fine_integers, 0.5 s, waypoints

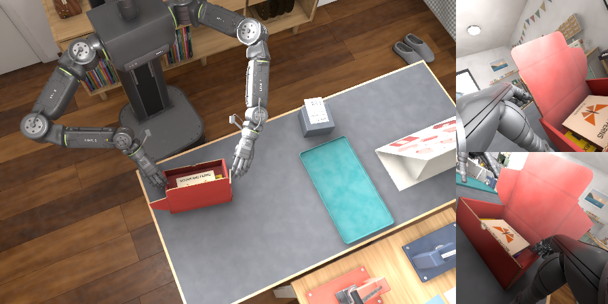R 539 -181 77, 22 21 -95, 97 1 23, 81, tips 12 -11 103, 18 89 104, 3 91 105, -10 90 102, -24 88 86. L 675 65 138, 22 -53 -82, -69 51 -51, 81, tips 13 11 103, 18 -87 105, 4 -90 106, -11 -90 102, -23 -87 86. Base. Camera 1031 -221 1440, -30 21 -93, 53 85 3
53880,-18054,7665,21477,22238,4868,8060,1234,-1067,10312,1802,8902,10392,325,9050,10531,-1032,9005,10216,-2356,8803,8564,67504,6477,13831,12262,-27080,9403,8060,1274,1054,10317,1758,-8740,10481,380,-8980,10556,-1056,-8994,10224,-2311,-8701,8620,0,0,0

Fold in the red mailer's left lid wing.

53920,-18016,7095,21584,22424,4659,8060,1244,-1011,10328,1799,8905,10390,301,8884,10695,-1029,9004,10219,-2399,8789,8542,68442,1205,13673,10252,-27496,9240,8060,1299,1046,10307,2035,-8874,10427,385,-9047,10521,-1060,-8983,10201,-2421,-8866,8503,13,-41,11
